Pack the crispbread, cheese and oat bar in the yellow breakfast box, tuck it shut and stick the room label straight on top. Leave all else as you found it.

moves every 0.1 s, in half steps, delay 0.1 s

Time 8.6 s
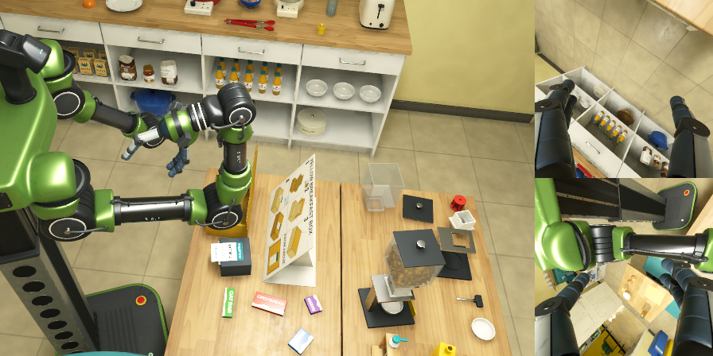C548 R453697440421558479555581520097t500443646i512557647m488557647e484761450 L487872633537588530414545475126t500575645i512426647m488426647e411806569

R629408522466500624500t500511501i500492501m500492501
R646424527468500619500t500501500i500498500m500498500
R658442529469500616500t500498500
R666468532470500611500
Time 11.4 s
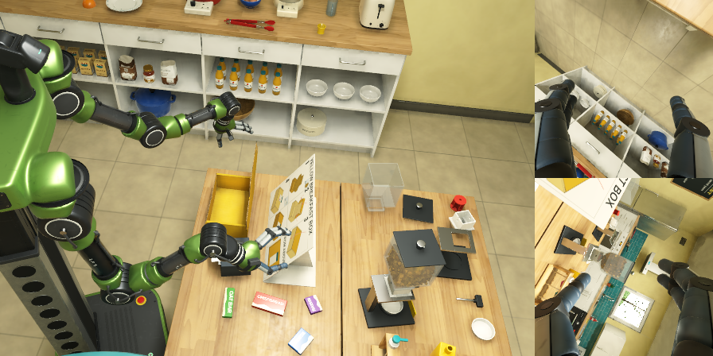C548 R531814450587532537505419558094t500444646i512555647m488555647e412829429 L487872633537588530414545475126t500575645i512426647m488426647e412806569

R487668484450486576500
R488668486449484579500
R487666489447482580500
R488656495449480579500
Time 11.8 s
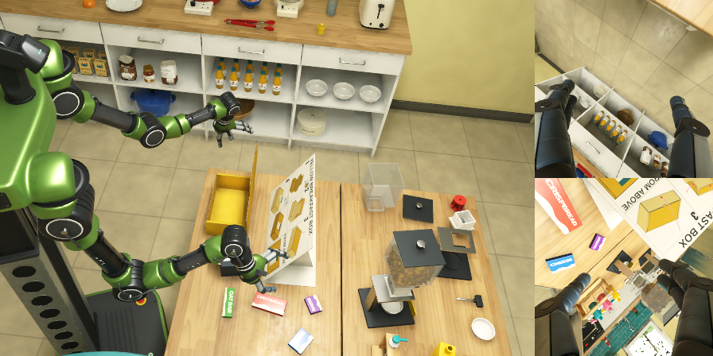C548 R529844447560575528529447580094t500444646i512555647m488555647e423826432 L487872633537588530414545475126t500575645i512426647m488426647e412806569

R488642499452480575500
R491624505460480569500
R491606509466482561500
R494582510474484550500
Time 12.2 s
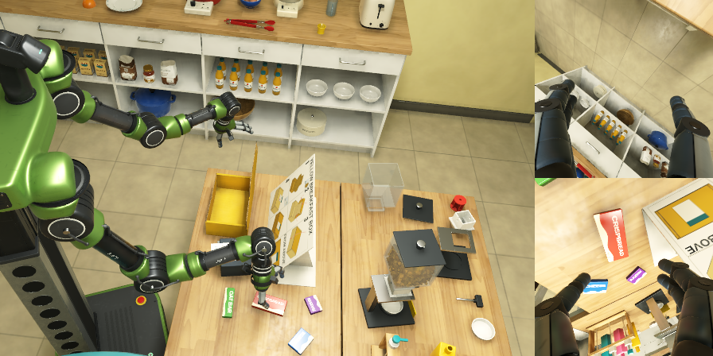C548 R527868447521597509534484593094t500444646i512555647m488555647e439819438 L487872633537588530414545475126t500575645i512426647m488426647e412806569

R497558511483488536500
R498534508490492523500
hold
hold
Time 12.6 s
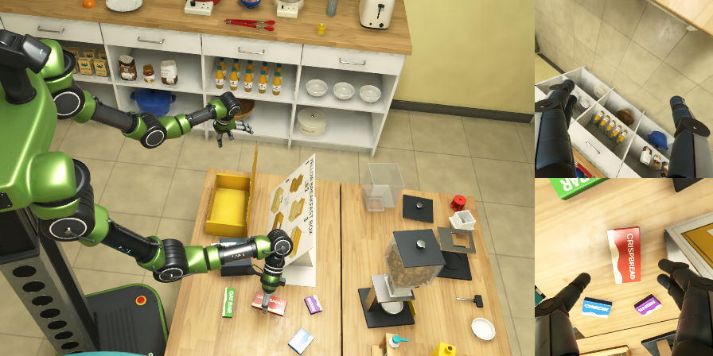C548 R526878449501600500529500596094t500444646i512555647m488555647e448813442 L487872633537588530414545475126t500575645i512426647m488426647e411806569

R497500499500500500500
hold
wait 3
R498496496
hold
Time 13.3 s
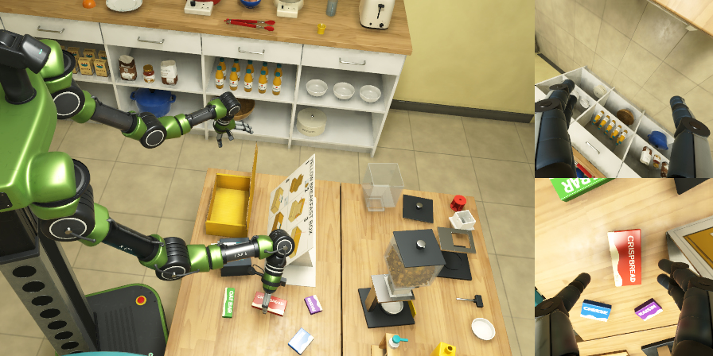C548 R526878449500600500529500596094t500444646i512555647m488555647e448813442 L487872633537588530414545475126t500575645i512426647m488426647e411806569

hold
R496498497
hold
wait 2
R500512500t500508500i500492500m500492500
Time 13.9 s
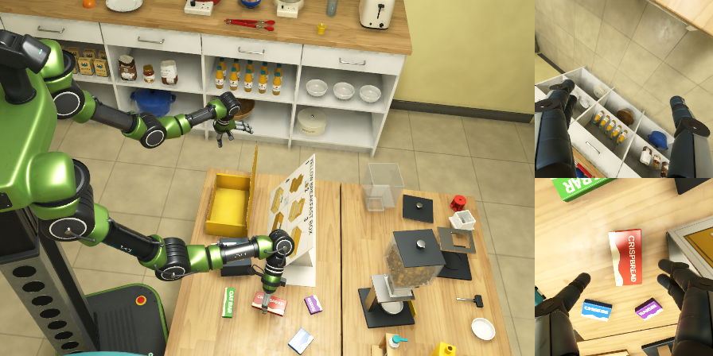C548 R526878448500600500529500596094t500444646i512555647m488555647e448813442 L487872633537588530414545475126t500575645i512426647m488426647e411806569

R502526504t500512500i500488500m500488500
R504542507t500512500i500488500m500488500
R505552509502498499500t500512500i500488500m500488500
R504554507t500512500i500488500m500488500
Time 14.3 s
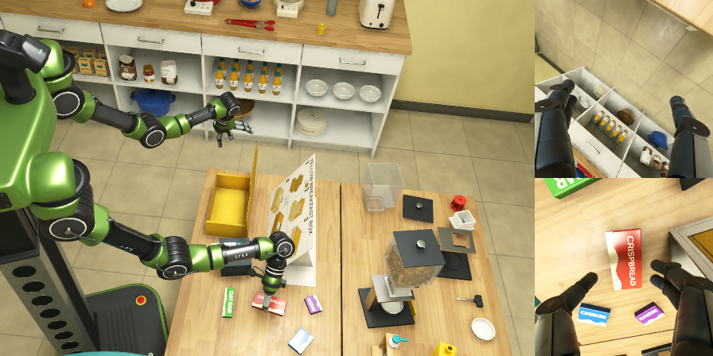C548 R527884449500600500529500596067t500457646i512541647m488541647e450812443 L487872633537588530414545475126t500575645i512426647m488426647e411806569

R500550504t500501500i500499500m500499500
R498542501t500505499i500496499m500496499
R497536499t500504500i500496500m500496500
Rt500505500
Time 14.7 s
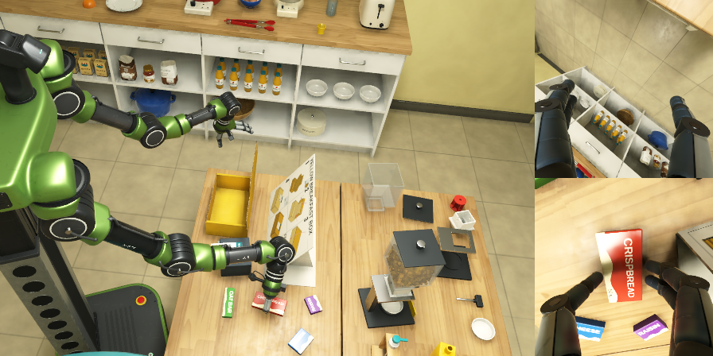C548 R527892450500600500529500596055t500464645i512536646m488535646e452810444 L487872633537588530414545475126t500575645i512426647m488426647e411806569

R497512499t500502500i500498500m500499500
Rt500509498i500494499m500494499
Rt500515497i500490498m500490498
Rt500516496i500488498m500488498
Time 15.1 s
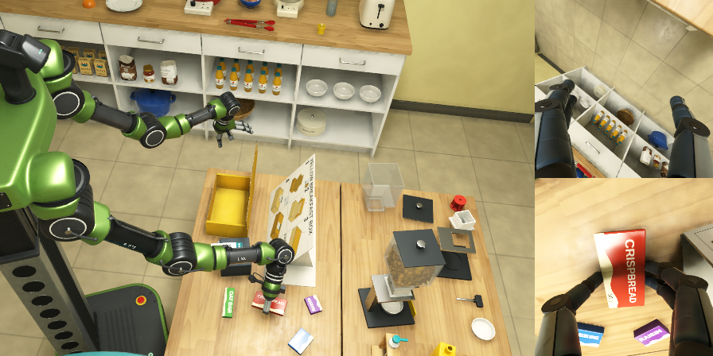C548 R527893450500600501529499596053t500465645i512535646m488535646e453809444 L487872633537588530414545475126t500575645i512426647m488426647e412806569

Rt500516497i500487498m500488498
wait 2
R497482499m500488498
R497462499
R496436500500498500500
R489422506499492498500
